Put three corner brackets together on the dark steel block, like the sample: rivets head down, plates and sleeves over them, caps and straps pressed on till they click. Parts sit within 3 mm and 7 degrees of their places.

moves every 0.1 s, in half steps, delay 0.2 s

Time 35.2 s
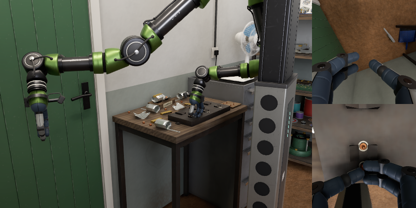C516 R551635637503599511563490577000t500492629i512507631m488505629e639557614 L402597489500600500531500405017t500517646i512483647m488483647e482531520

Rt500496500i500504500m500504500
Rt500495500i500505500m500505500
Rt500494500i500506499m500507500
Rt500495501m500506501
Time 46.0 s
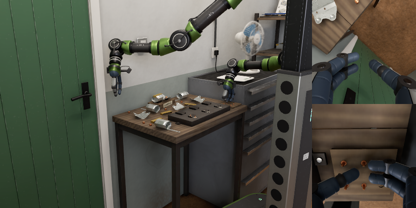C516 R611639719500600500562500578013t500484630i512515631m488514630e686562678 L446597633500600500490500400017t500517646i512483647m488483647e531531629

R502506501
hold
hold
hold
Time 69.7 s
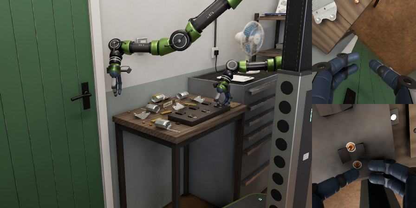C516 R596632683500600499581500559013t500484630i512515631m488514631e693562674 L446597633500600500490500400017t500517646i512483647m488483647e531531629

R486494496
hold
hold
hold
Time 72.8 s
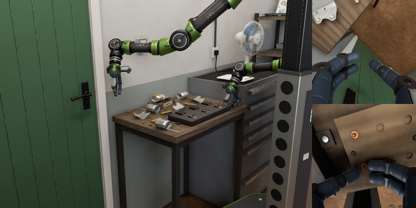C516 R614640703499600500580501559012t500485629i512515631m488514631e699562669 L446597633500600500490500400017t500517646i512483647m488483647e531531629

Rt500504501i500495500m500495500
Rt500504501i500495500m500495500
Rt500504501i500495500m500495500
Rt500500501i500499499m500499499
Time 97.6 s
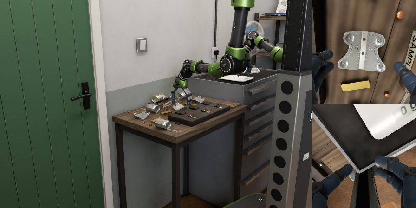C516 R638596739500600500595500531039t500471645i512528646m488528646e692562670 L535632705500600500423500564105t500562645i512440647m488440647e593562621

L501526498
L500518500
L500512500
hold
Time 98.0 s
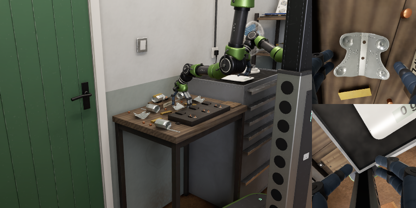C516 R638596739500600500595500531039t500471645i512528646m488528646e692562670 L535637705500600500423500564105t500562645i512440647m488440647e593562622

L501502498
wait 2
Lt500494500i500505500m500505500
hold
Lt500494500i500505500m500505500
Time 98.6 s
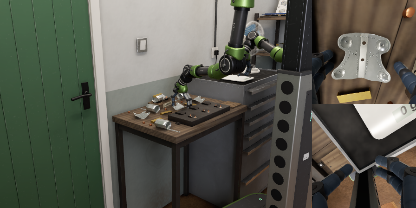C516 R638596739500600500595500531039t500471645i512528646m488528646e692562670 L535638705499600500423499564105t500561645i512440647m488440647e593562622

Lt500494500i500505500m500505500
Lt500494500i500505500m500505500
Lt500494500i500505500m500505500
Lt500494500i500505500m500505500
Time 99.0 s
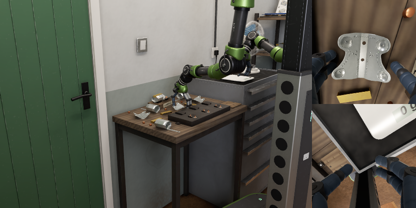C516 R638596739500600500595500531039t500471645i512528646m488528646e692562670 L535638705499600500423499564091t500554645i512446646m488446646e593562622

Lt500494500i500505500m500505500
Lt500499500i500505500m500501500
Li500505500
Li500505500
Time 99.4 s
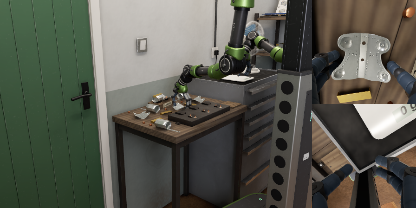C516 R638596739500600500595500531039t500471645i512528646m488528646e692562670 L535638705499600500423499564080t500548645i512452646m488450646e593562622

Li500505500
Lt500495500i500501500m500503500
Lt500493500i500501500m500505500
hold
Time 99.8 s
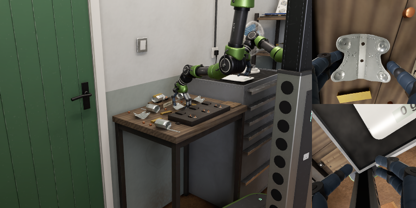C516 R638596739500600500595500531039t500471645i512528646m488528646e692562670 L535638705499600500423499564079t500549645i512456646m488450646e593562622

Lt500494500i500504500m500505500
Li500505500
hold
Li500503500
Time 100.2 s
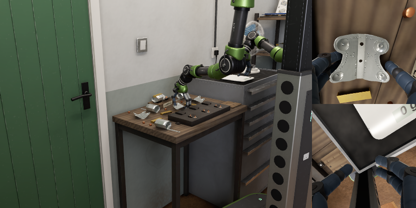C516 R638596739500600500595500531039t500471645i512528646m488528646e692562670 L535638705499600500423499564074t500545645i512456646m488452646e593562622

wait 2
L501496498
L501492498
L501486498
L501478498501498498500
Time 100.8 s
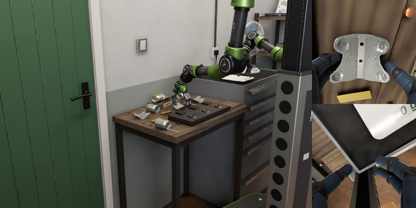C516 R638596739500600500595500531039t500471645i512528646m488528646e692562670 L535638705499600500423499564073t500545645i512457646m488453646e593562622

L501460498501492498500
L501444494500482500500
L503434472500464500500
L507438443500448500500
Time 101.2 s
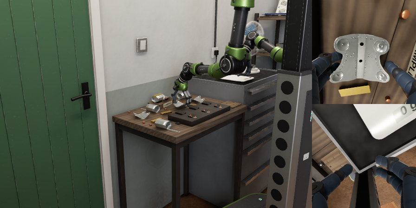C516 R638596739500600500595500531039t500471645i512528646m488528646e692562670 L535632705500600501421499561073t500545645i512457646m488453646e593562621

L512452409500432500500
L514470386500424500500
L515484370498420499500
L515492366498418499500
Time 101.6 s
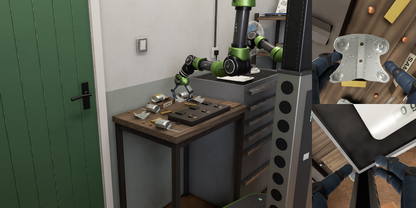C516 R638596739500600500595500531039t500471645i512528646m488528646e692562670 L537623692500600501404500529073t500545645i512457646m488453646e598562613

L516496364498416499500
R501500498 L516500364498416499500
L515502366497418501500
L515502370497422501500
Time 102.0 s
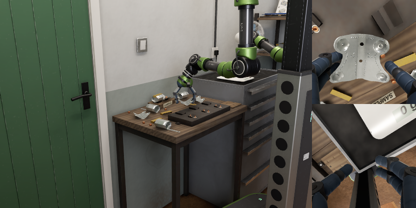C516 R638596739500600500595500531039t500471645i512528646m488528646e692562670 L539622669500600501402501480073t500545645i512457646m488453646e606561602

L514504382498430499500
L512506397498438499500
L510518424498454499500
L508528449497468501500
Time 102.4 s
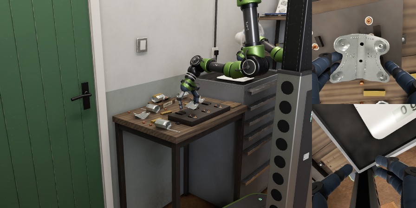C516 R638596739500600500595500531039t500471645i512528646m488528646e692562670 L541623649500600501419501441073t500545645i512457646m488453646e614559596

L505526473498482499500
hold
L500504496500498500500
hold
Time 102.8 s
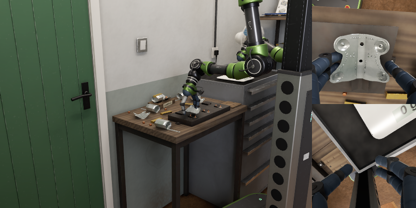C516 R638596739500600500595500531039t500471645i512528646m488528646e692562670 L542627642500600501429501430073t500545645i512457646m488453646e616559595

L501500498
hold
L503504499
L503510499499500502500
L502514501
L500516500
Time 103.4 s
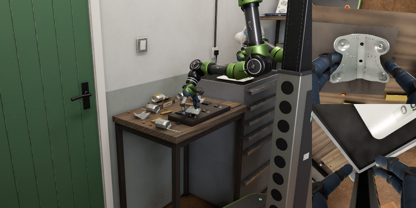C516 R638596739500600500595500531039t500471645i512528646m488528646e692562670 L542627642500600500429500430073t500545645i512457646m488453646e616559595

L500514500
L501512498
L501508498
hold
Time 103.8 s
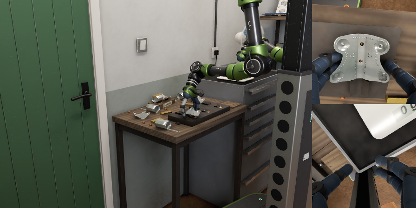C516 R638596739500600500595500531039t500471645i512528646m488528646e692562670 L542630643500600500429500429073t500545645i512457646m488453646e616559596

hold
hold
Lt500496500i500502500m500503501
Lt500499500i500501500m500501500
Lt500501500i500499500m500499500
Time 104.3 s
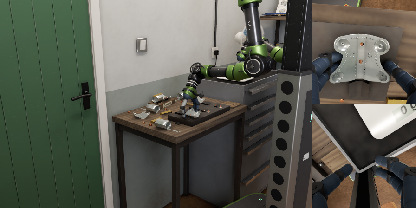C516 R638596739500600500595500531039t500471645i512528646m488528646e692562670 L542631642499600500429500430074t500546645i512457646m488452646e616559596

Lt500502500i500498500m500498500
Lt500503500i500496500m500497500
Lt500504500i500495500m500496500
Lt500512500i500487500m500489500
Lt500514500i500486500m500489500
Lt500511500m500492500
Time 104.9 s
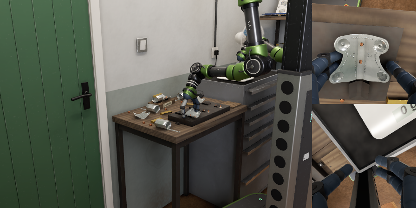C516 R638596739500600500595500531039t500471645i512528646m488528646e692562670 L542631642499600500429500430082t500550645i512452646m488449646e616559596

Lt500505500m500497500
hold
hold
hold
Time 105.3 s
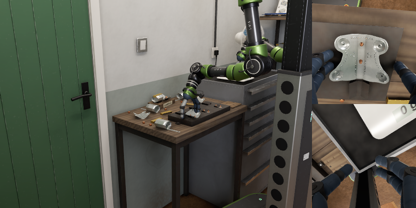C516 R638596739500600500595500531039t500471645i512528646m488528646e692562670 L542631642499600500429500430105t500562645i512440646m488439646e616559596

L505498503
L509494505
L509486505
L505476503
L502458501
L494444501
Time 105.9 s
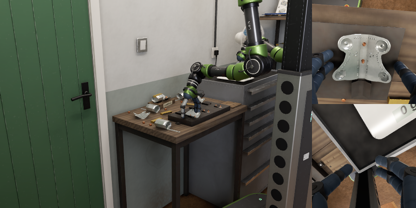C516 R638596739500600500595500531039t500471645i512528646m488528646e692562670 L543630643499600500429499430105t500562645i512440646m488439646e616559595

L463448510500506500500
L425462522500512500500
L388478536500518500500
L365488543500522500500
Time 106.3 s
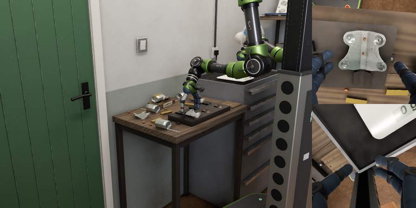C516 R638596739500600500595500531039t500471645i512528646m488528646e692562670 L540622645499600500428500431105t500562645i512440646m488439646e614560598

L353494548500524500500
L348498547500526500500
L349498546499526502500
L349498546501526503500
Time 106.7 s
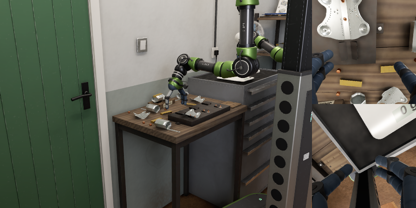C516 R638596739500600500595500531039t500471645i512528646m488528646e692562670 L517620652500600500419500441105t500562645i512440646m488439646e598562613

L354500546501524503500
L359504545502524501500
L377514539502522501500
L397524533502518501500
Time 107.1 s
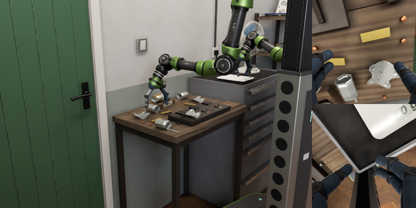C516 R638596739500600500595500531039t500471645i512528646m488528646e692562670 L491620660500600500411500453105t500562645i512440646m488439646e578559625

L435540521501514503500
L470548510501510503500
L494540501
hold
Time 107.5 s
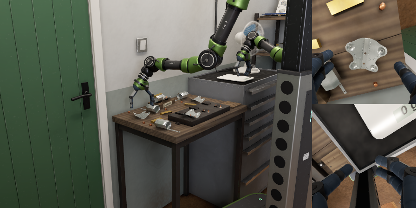C516 R638596739500600500595500531039t500471645i512528646m488528646e692562670 L474625665501600500407500463105t500562645i512440646m488439646e565554631

hold
hold
hold
L503510502
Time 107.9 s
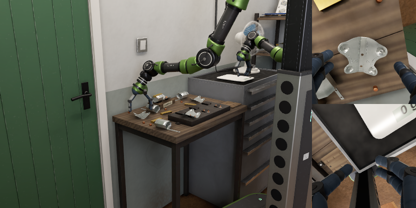C516 R638596739500600500595500531039t500471645i512528646m488528646e692562670 L474629665500600500406500465105t500562645i512440646m488439646e565554631

L503522502498500499500
L503530502
L503532502
L502530501
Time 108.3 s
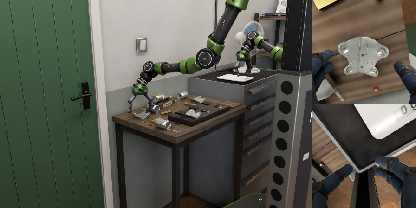C516 R638596739500600500595500531039t500471645i512528646m488528646e692562670 L474632666500600500406500465105t500562645i512440646m488439646e564553632

L503526499
L501518498
L501512498
hold
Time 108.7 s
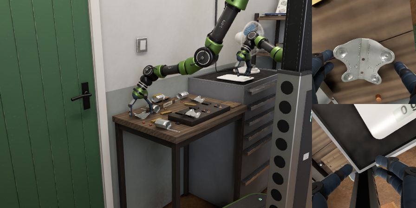C516 R638596739500600500595500531039t500471645i512528646m488528646e692562670 L474637666500600499406500465105t500562645i512440646m488439646e562552633

L503502499
hold
hold
hold
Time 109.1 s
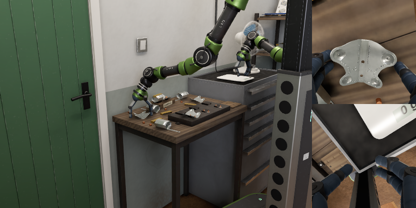C516 R638596739500600500595500531039t500471645i512528646m488528646e692562670 L474638666500600499406500465105t500562645i512440646m488439646e562552633

hold
L503496499
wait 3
Lt500495500i500505500m500505500
Li500506500m500506500
Lt500495500
Lt500494500i500506500m500506500
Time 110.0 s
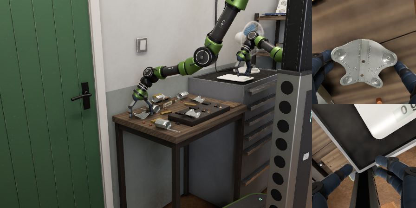C516 R638596739500600500595500531039t500471645i512528646m488528646e692562670 L474638666500600499406500465101t500560645i512442646m488441646e562552633

Lt500494500i500506500m500506500
Lt500494500i500506500m500506500
Lt500494500i500506500m500506500
Lt500494500i500506500m500506500
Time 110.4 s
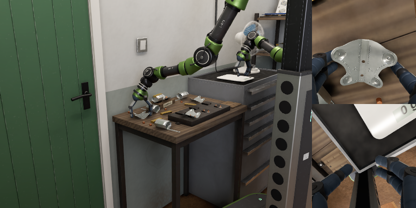C516 R638596739500600500595500531039t500471645i512528646m488528646e692562670 L474638666500600499406500465087t500553645i512449646m488448646e562552633

Lt500499500i500501500m500506500
Lm500506500
Lm500505500
Lm500501500
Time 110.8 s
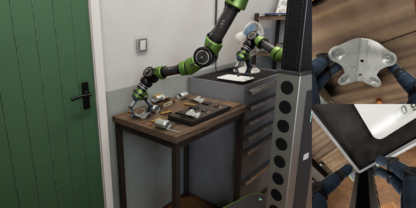C516 R638596739500600500595500531039t500471645i512528646m488528646e692562670 L474638666500600499406500465078t500549645i512453646m488455646e562552633

Lt500495500i500504500m500501500
Lt500493500i500505500m500502500
hold
Lt500495500i500504500m500505500
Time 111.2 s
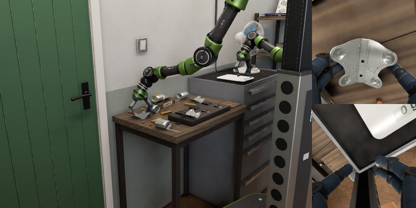C516 R638596739500600500595500531039t500471645i512528646m488528646e692562670 L474638666500600499406500465077t500549645i512453646m488456646e562552633

Lt500495500i500505500m500505500
hold
Lm500503500
hold
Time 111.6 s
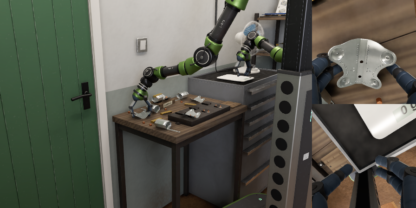C516 R638596739500600500595500531039t500471645i512528646m488528646e692562670 L474638666500600499406500465073t500547645i512455646m488459646e562552633

hold
L503496499
L503492499
L503484499
L503478499
L501468498500488500500
L502458497500474500500
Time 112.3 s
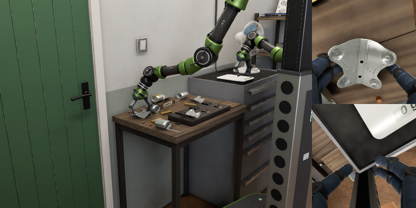C516 R638596739500600500595500531039t500471645i512528646m488528646e692562670 L474636666500600500406500465073t500547645i512455646m488459646e563553633

L501452498500456500500
L506452499500442500500
L510454499500430500500
L515456498500422500500
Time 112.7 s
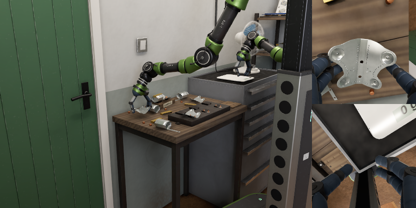C516 R638596739500600500595500531039t500471645i512528646m488528646e692562670 L475629666500600500416500445073t500547645i512455646m488459646e562552634

L527464498500418500500
L538470495500416500500
L544478497501416503500
L544484501504418505500
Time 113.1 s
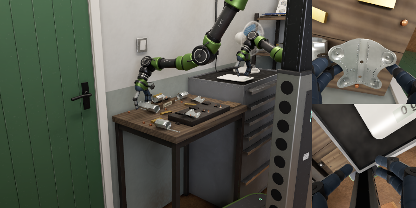C516 R638596739500600500595500531039t500471645i512528646m488528646e692562670 L478623666500600501451500413073t500547645i512455646m488459646e560550636

L531492510513422510500
L517496518522424518500
L508500521527426521500
L505500522530426521500
